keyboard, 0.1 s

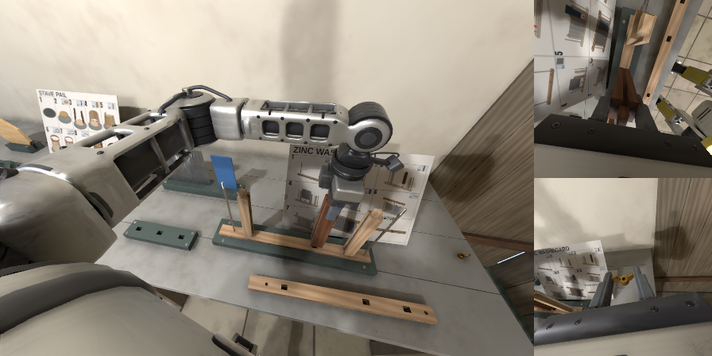R 579 251 159, -2 41 91, 100 0 2, 35. L 152 346 251, 0 100 0, -19 0 -98, 36. Base. Head 24 45. Camera 583, 0 70 71, 100 0 0

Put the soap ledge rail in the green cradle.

R> x10 L> f1 x10
